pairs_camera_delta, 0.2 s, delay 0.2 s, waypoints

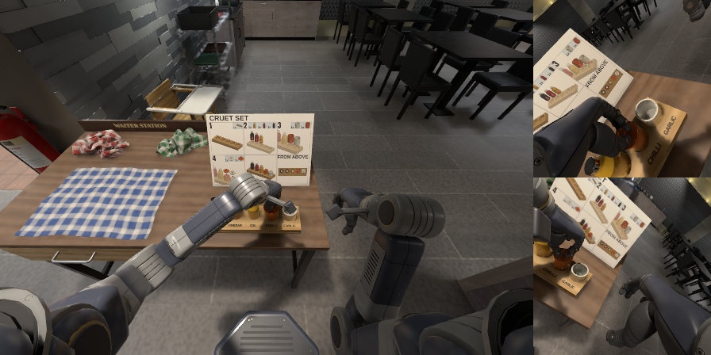R 210 110 536, 0 66 75, 1 -75 66, 68, tips 15 5 124, 24 88 126, 6 89 125, -10 40 66, -22 39 60. L 18 97 668, -1 66 75, -45 67 -59, 6, tips 15 -36 124, 24 -53 125, 6 -60 125, -10 -43 56, -22 -42 51. Base. Head 0 49. Camera 1460, 0 -66 -75

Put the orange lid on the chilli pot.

R: position x=+0 y=+0 z=+0 rotation rx=-0.3 ry=-0.3 rz=-0.5 grip=+1 thumb thumb_x=+0 thumb_y=+0 thumb_z=+0 index index_x=+0 index_y=+1 index_z=+0 middle middle_x=+0 middle_y=+0 middle_z=+0 ring ring_x=+0 ring_y=+0 ring_z=-1 little little_x=+0 little_y=+0 little_z=-1 | L: position x=+0 y=+3 z=+3 rotation rx=-0.4 ry=+0.0 rz=+0.0 grip=-6 thumb thumb_x=+0 thumb_y=-10 thumb_z=-3 index index_x=-1 index_y=+2 index_z=+0 middle middle_x=+0 middle_y=+6 middle_z=-2 ring ring_x=+0 ring_y=+1 ring_z=+0 little little_x=+1 little_y=+1 little_z=+1 | base forward=+0 left=+0 turn_left=+0.0 | head pan=+0.1 tilt=+0.0
